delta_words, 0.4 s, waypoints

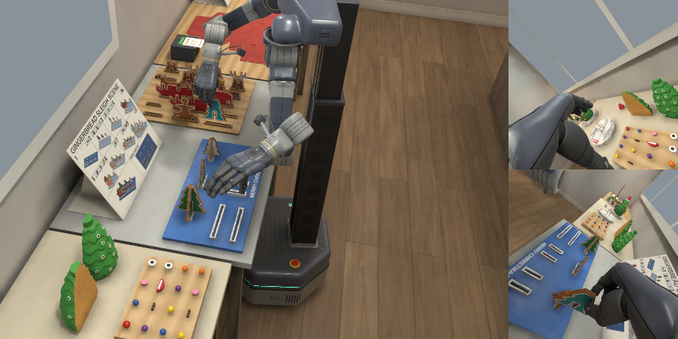R -83 1103 1603, 2 100 -2, -21 -1 -98, 0, tips 15 37 124, 16 55 126, 7 44 69, -10 40 61, -22 40 56. L -11 960 1015, -39 88 -27, 73 48 49, 96, tips 15 12 123, 21 -106 124, 4 -106 125, -13 -107 122, -28 -104 102. Base. Camera 2128, 4 66 75, 100 -6 0

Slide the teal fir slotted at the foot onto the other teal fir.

R left 16 down 1 near 96 tipnear 1 cw 1t502504499i501496499m500500499r500501499l500500499 L right 0 B500500500
